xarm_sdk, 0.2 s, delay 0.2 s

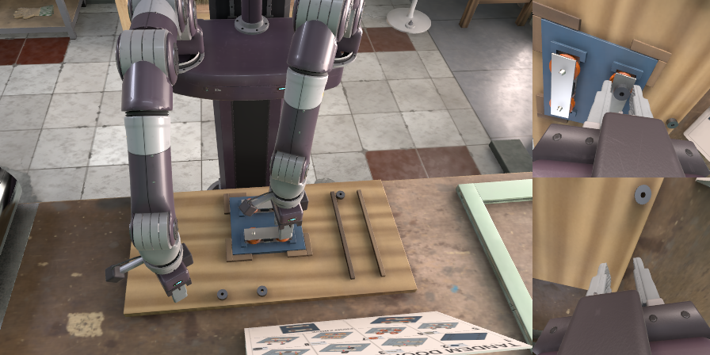R 572 -203 87, 0 0 -100, 88 48 0, 35. L 438 35 66, 0 0 -100, 99 15 0, 28. Base. Camera 938 -75 899, -61 8 -79, 10 100 3
right.set_servo_cartesian([571.5, -203.2, 86.7, -179.9, -0.2, 118.7])
right.set_gripper_position(316)
left.set_servo_cartesian([438.1, 34.8, 66.2, -180.0, -0.1, 98.4])
left.set_gripper_position(257)
base.move(0.0, 0.0, 0.0)

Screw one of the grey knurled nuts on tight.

right.set_servo_cartesian([571.4, -203.2, 86.8, -179.9, -0.2, 118.7])
left.set_servo_cartesian([437.7, 34.7, 65.5, -179.9, -0.2, 128.0])
left.set_gripper_position(121)
